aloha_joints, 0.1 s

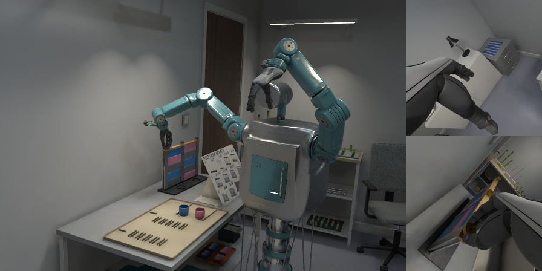R joints 15 124 -48 85 103 -89 134, 155 -712 282, -1 0 -100, -94 -34 1, 19, tips 15 30 124, 21 65 125, 4 62 125. L joints 131 26 -63 70 79 -115 42, 479 184 624, 0 0 -100, -100 0 0, 96, tips 15 12 123, 21 -106 124, 4 -106 125. Torso joints 349. Base. Camera 1499 912 750, -70 -69 -18, -70 71 4
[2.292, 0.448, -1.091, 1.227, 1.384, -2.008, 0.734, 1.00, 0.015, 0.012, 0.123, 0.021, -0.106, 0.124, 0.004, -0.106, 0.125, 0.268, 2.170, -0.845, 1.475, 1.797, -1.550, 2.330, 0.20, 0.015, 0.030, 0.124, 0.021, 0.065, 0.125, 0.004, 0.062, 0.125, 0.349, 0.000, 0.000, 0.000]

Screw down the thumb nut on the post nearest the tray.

[2.296, 0.445, -1.091, 1.222, 1.384, -2.010, 0.732, 1.00, 0.015, 0.012, 0.123, 0.021, -0.106, 0.124, 0.004, -0.106, 0.125, 0.079, 2.069, -0.716, 1.159, 2.003, -1.755, 2.536, 0.04, 0.017, 0.045, 0.120, 0.020, 0.054, 0.122, 0.004, 0.059, 0.124, 0.347, 0.000, 0.000, 0.000]
